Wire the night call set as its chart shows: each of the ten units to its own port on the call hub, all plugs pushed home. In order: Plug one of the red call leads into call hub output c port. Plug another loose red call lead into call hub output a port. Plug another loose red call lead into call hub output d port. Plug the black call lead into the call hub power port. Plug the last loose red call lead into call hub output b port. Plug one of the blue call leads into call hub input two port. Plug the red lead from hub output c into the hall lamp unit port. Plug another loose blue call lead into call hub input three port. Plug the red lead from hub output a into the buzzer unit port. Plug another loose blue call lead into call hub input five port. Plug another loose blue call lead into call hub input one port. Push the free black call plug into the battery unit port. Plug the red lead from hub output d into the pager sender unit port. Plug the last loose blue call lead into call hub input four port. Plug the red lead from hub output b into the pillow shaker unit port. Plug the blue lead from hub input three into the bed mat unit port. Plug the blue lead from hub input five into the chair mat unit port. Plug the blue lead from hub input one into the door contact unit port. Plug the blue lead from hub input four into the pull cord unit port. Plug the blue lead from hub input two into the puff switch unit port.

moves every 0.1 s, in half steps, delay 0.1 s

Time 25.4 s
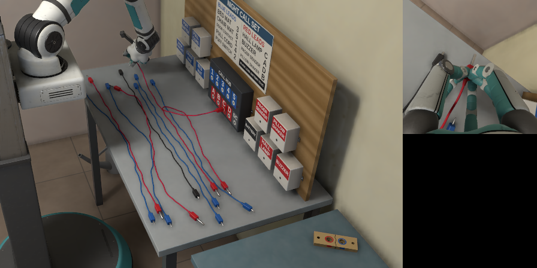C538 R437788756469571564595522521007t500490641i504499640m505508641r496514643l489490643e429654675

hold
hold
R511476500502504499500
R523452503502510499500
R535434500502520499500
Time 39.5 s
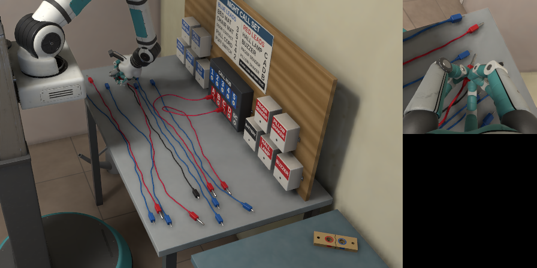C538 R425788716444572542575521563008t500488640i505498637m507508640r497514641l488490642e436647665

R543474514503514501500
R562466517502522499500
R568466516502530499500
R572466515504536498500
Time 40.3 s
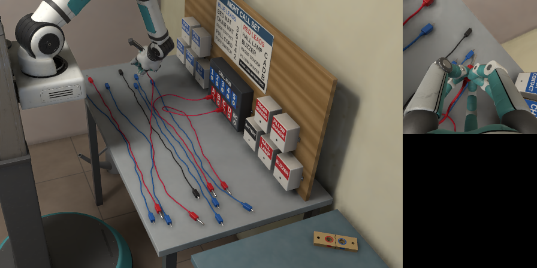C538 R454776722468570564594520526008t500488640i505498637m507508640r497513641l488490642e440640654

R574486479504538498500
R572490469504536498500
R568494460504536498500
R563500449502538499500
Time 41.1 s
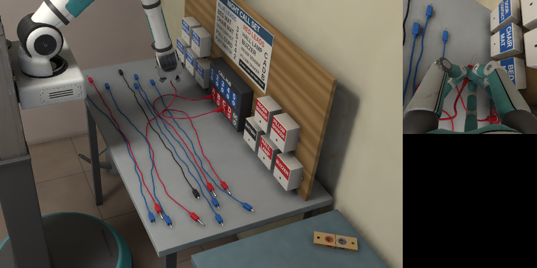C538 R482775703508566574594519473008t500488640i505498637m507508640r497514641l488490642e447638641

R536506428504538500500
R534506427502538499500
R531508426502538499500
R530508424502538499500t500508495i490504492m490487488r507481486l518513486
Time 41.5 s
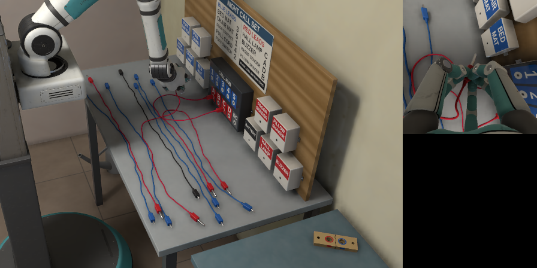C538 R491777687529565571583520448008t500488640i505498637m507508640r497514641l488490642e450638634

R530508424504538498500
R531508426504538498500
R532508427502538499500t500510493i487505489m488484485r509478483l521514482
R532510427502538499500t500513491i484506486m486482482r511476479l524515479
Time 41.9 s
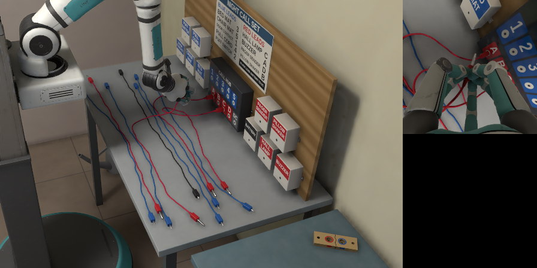C538 R498779671548563561565521427008t500489640i505498637m506508640r497514641l488490642e453639628

R535512428504538498500t500514490i482506484m485481480r512475477l525516477
R537516430504538498500
R541518434502538499500i483506485
R548524449503538501500
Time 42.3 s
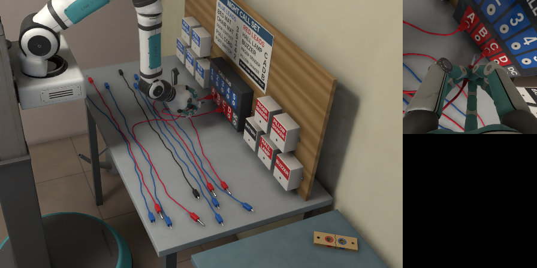C538 R507783656563561547543523413007t500489639i505498637m506508640r497513641l488490642e457643624

R554530464502536499500
R555532485502532499500
R552526504502526499500
R543516514502516499500
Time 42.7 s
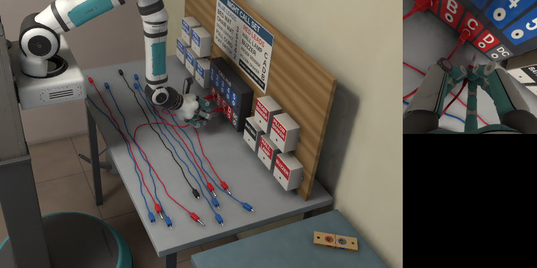C538 R519789651573561532522525406007t500489639i505498637m506508640r497513641l488490642e460650628

R532508514
R518504507t500511492i485505488m487482483r510477481l522515480
R505500502t500506496i491503494m491488490r506482487l516513487
Ri492503494r506483488
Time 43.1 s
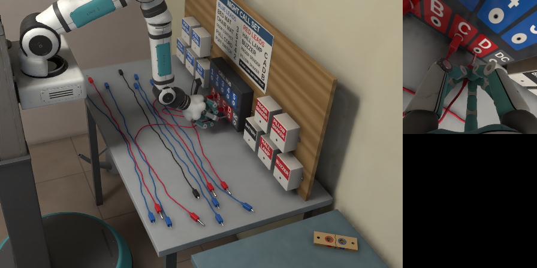C538 R524791653574560530519525405008t500489640i505498637m506508640r497514641l488490642e461653630

Rl516512488
R500498500
R505496502
R510496502l516512487
R510496502
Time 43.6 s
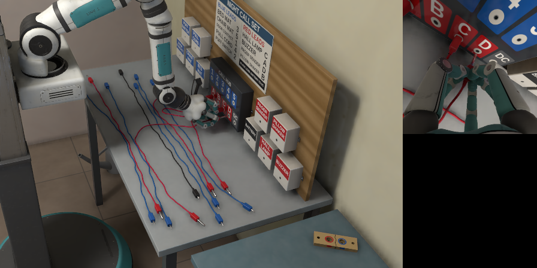C538 R524791654574560531519525405008t500489640i505498637m506508640r497514641l488490642e461653630

R507498501
R507498501
R508498503
R511498504
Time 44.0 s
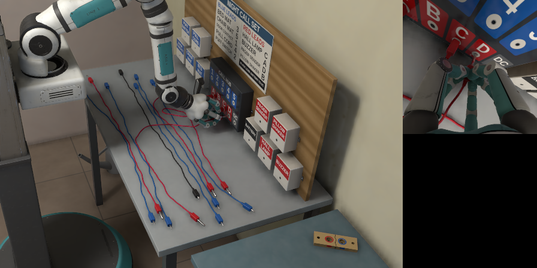C538 R527791655574560531519525405008t500489640i505498637m506508640r497514641l488490642e461653630

R511498504
hold
hold
hold
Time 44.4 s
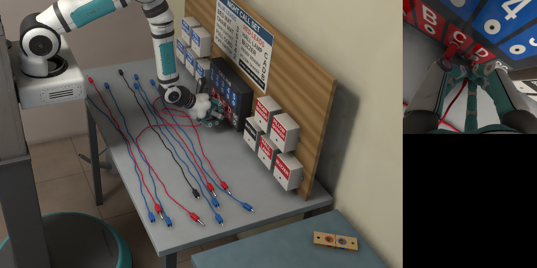C538 R528791655574560531519525405008t500489640i505498637m506508640r497514641l488490642e461653630

R500498500
R503498501
R508498503
R512498503
R515498504t500509494i488504491m489486487r508480485l519514484
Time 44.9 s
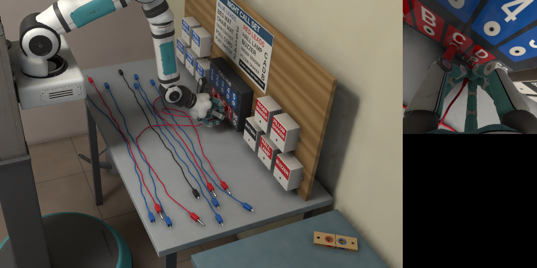C538 R530791656574560530519525405008t500489640i505498637m506508640r497514641l488490642e461653630

R513498505t500512492i485505488m487483484r510477481l522515481
R514496507t500514490i483506484m485480480r512475477l525516477
R518496507i483506485
R521496508
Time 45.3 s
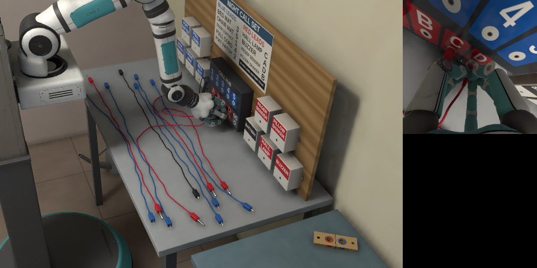C538 R532791657573561530519525405007t500489639i504498636m506508640r497513641l488490642e461654631

R521498508
R519496509
R518496507
R518496507
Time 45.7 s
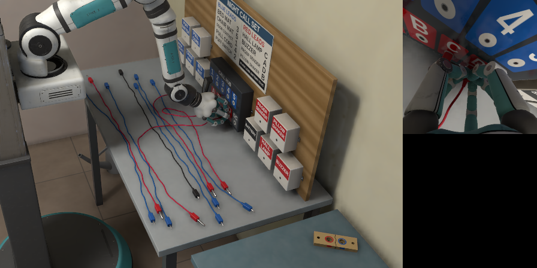C538 R533791658573561530519525405007t500489639i504498636m506508639r497513641l488490642e461654631

R516496506r512475478
R511496504m486480481
R505498502
hold
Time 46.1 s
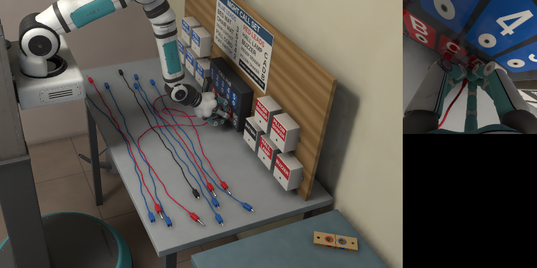C538 R534791658573561530519525405007t500490639i504499636m506508639r497513641l488490641e461654631

R505498502
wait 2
R505496502t500510492i487504489m488483484r511479481l522513481
R507494501t500498500i502500500m497496496r502491494l508507493
R507492501502500495500t500483506i520494509m509512505r490508503l489500503
R504492500505500487500t500479507i527492510m513519507r486514505l481497505
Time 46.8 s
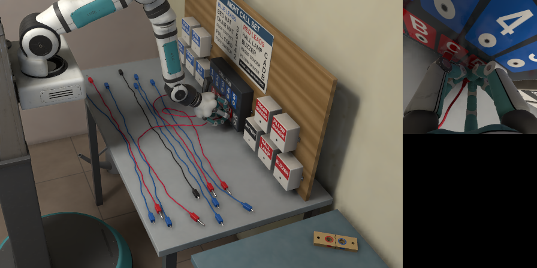C538 R534790658574560531519525405012t500485641i507497637m507509640r495515641l486489642e461655631

R502492499510500478500t500482506r484516506l480497505
R497492497512500473500i520494506m508511504r487511504l484500504
R498490496509500481500i518494505r494504502l494502502
R497488497504500489500i517494505r499499500l499502500
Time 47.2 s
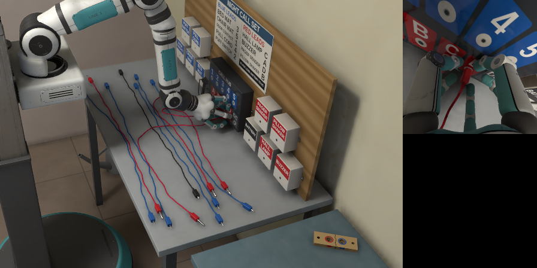C538 R533789658582546534523528407051t500468646i524492644m519526646r479529647l467489647e464660631

R497482497i516495505
R494480496500500500500i515495505
R488476492495500513500i514496504
R479470487488500527500i512496503
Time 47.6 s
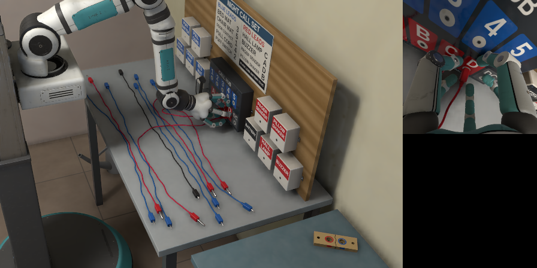C538 R531786657581548534523527407050t500467647i534489647m519526647r480527647l468490646e462655630

R467460484484500533500
R453456481486498532500i502499500
R441458490490492522500i493502498
R434464504495484509500i490503498
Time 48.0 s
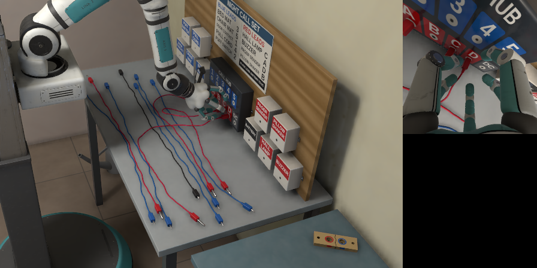C538 R522778654568566530520523405050t500467647i540487648m519526647r480527647l468490646e452638628

R425474528499474503500
R418480546501468502500i495502499
R419486559500464500500
R419490565498464501500
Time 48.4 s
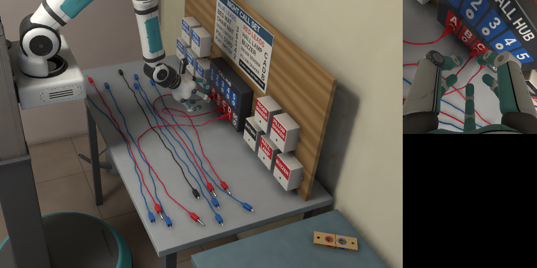C538 R505773664560568543540522411050t500467647i532490647m519526647r480527647l468490646e446632629

R421494569498464501500
R423496570500462500500
R423498570501462502500
R426498571501464502500
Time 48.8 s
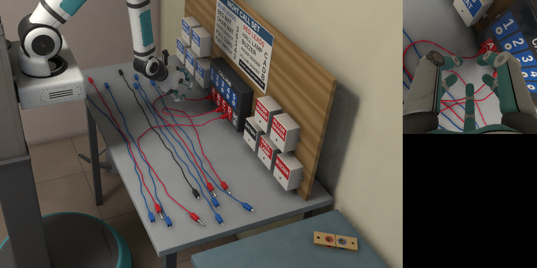C538 R488773680546568557562521425050t500467647i532490647m519526647r480527647l468490646e442630636

R426498571500464500500
R426498571500462500500
R427498573501462502500
R427498573501464502500
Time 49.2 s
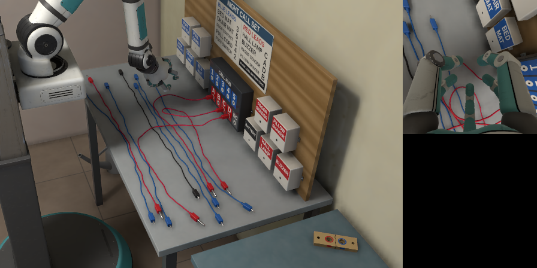C538 R472773696529569567580521444050t500467647i532490647m519526647r480527647l468490646e437630643

R427498573498464501500
R427498573498464501500
R427500573501464502500
R429502572501462502500
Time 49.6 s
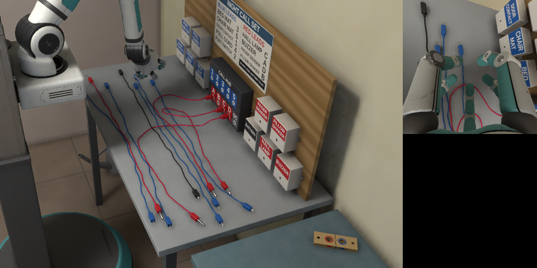C538 R456773713510570571592521467050t500467647i532490647m519526647r480527647l468490646e432630652

R429502572501462502500
R427502573500464500500
R428504575500464500500
R430508574500464500500
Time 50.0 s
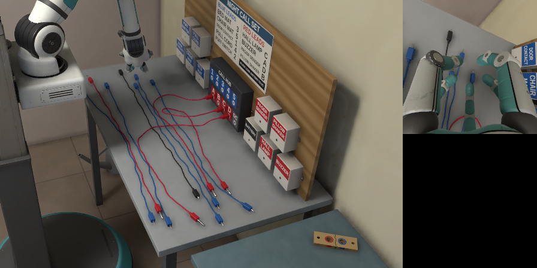C538 R440774729490570571598521493050t500467647i532490647m519526647r480527647l468490646e426633661

R435512567499466503500
R442516562499470503500
R455522548500474500500
R469526533500480500500
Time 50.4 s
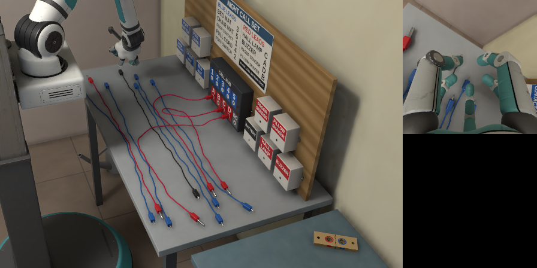C538 R427778743474571566597521515050t500467647i532490647m519526647r480527647l468490646e423639669

R484516518
R493504505503496501500
hold
R500496496500500500500
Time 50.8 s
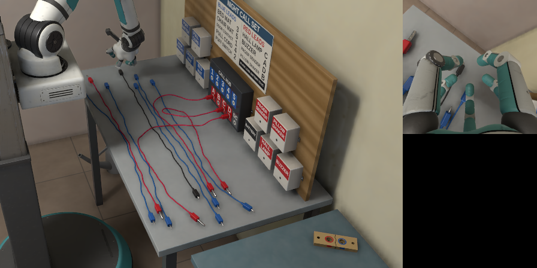C538 R425781746470570565596522520050t500467647i532490647m519527647r480527647l468490646e423642672

hold
hold
R497514508
R492530517
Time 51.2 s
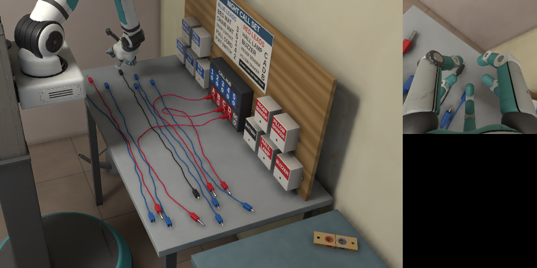C538 R425782746471571564596522520050t500467647i532490647m519527647r480527647l468490646e423643672

R486544523500502500500
R487548525
R491550515
R497544503
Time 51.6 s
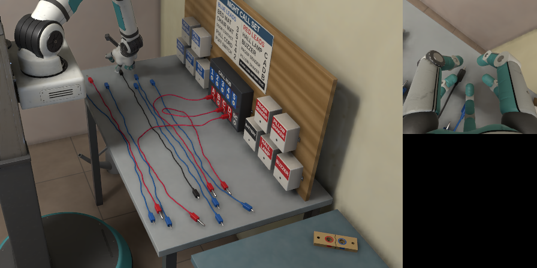C538 R423792751471571564596522519050t500467647i532490647m519526647r480527647l468490646e423653679

R498534496
R500522496t500502500i498500500m499499500r501499500l501500500
R500512496t500505500i495501500m497496500r503496500l504501500
R502504495t500508500i492502500m495493500r505494500l507503500
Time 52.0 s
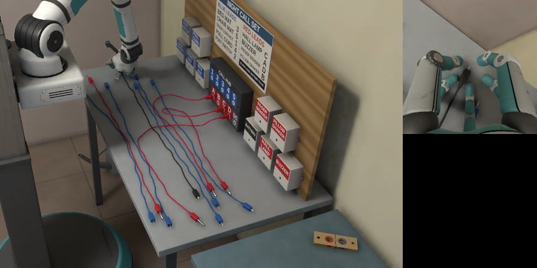C538 R423798751471571565596522519047t500469647i531490647m519526647r482526646l470489646e424658680

R501504493t500510500i490503500m493491500r505492501l509504501
Rt500511500i489504500m493490500r506491500l510504500
R500500496t500506500m497496500l508503500
Rt500506496i490504494m494491494r506491494l509504494
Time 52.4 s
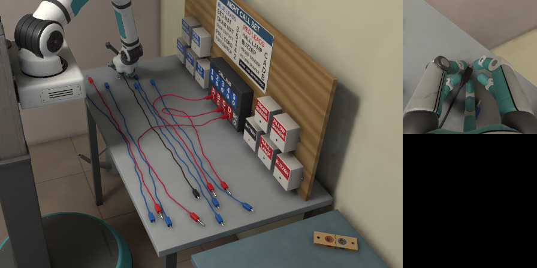C538 R423799751471571564596522519025t500481647i520494647m512516647r488518647l479492647e424658680

Rt500514490i479507485m487482485r513481485l521508485
Rt500517489i477507482m485479482r514478482l524510482
R498490496t500518488i476507481m485479480r514474478l526513479
R498480496t500517487i479507481m484479478r513473476l527516476
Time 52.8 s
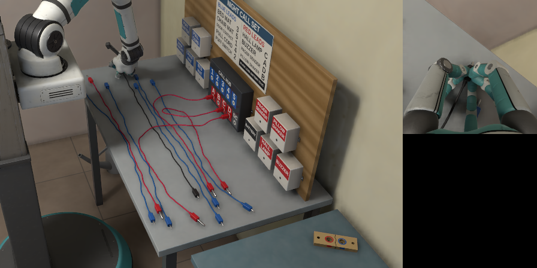C538 R423798750471571564596522519007t500489641i507497638m506508640r497514642l487490642e424658680

R498470496t500515488i480507483m485480479
R500462496
R503456492t500515489
R502456490
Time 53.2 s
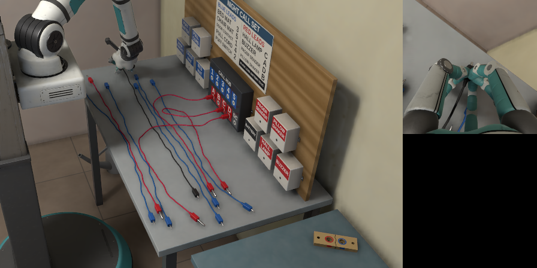C538 R423791750471571565596522519006t500490640i506498637m506508640r497513641l488490642e423651678

R501470493
Rl525516477
hold
hold
hold
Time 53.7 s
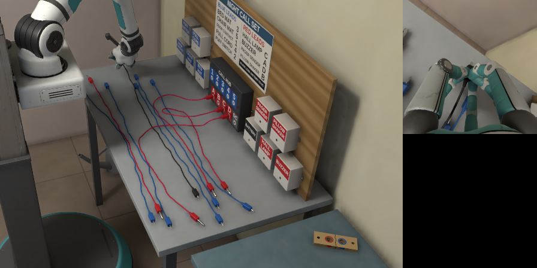C538 R424788749471571564596522519006t500490640i506498637m506508640r497513641l488490642e423648676

hold
R517482504502504499500
R537466510502508499500
R557452510502516499500
R569448507502522499500
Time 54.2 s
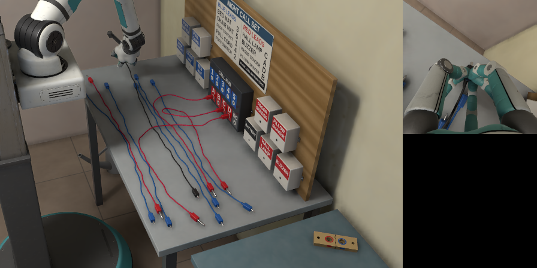C538 R429783751474570566596521515006t500490640i506498637m506508640r498513641l488490642e424645673

R579448496502526499500
R587452484504528498500
R589460468504530498500
R586472452502532499500
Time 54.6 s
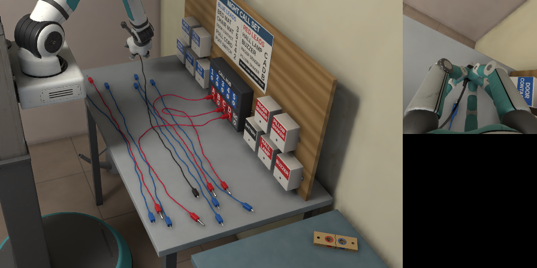C538 R447773749488569571598521496006t500490640i506498637m506508640r498513641l488490642e427638665

R580482439502532499500
R575490431504530498500
R569498422504530498500
R564500416504530498500
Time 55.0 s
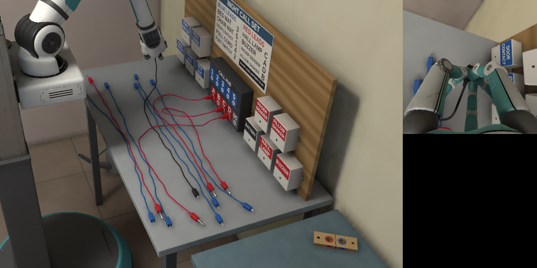C538 R465770736505568573594521474006t500490640i506498637m506508640r498513641l488490642e432635658

R558502412501530497500
R553506412501530497500
R551508411504530498500
R550510409504530498500
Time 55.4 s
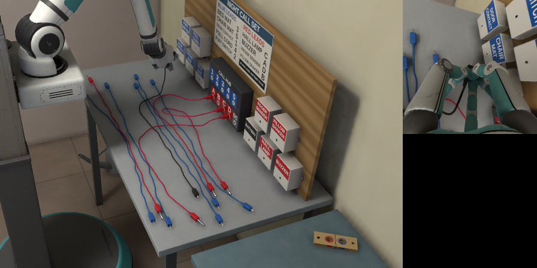C538 R478771718522566572587520455006t500490640i506498637m506508640r498513641l488490642e438634650

R547510406502530499500
R547510406502530499500i482506484
R545510407502530499500
R545512407501532497500
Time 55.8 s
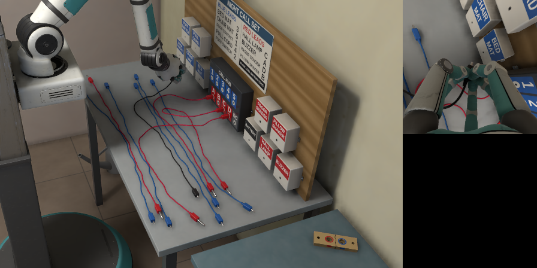C538 R489774697538565566575521437006t500490640i506498637m506508640r498513641l488490642e444635642

R545510407503532497500
R545512407504530498500
R545512407502530499500
R545512409502530499500
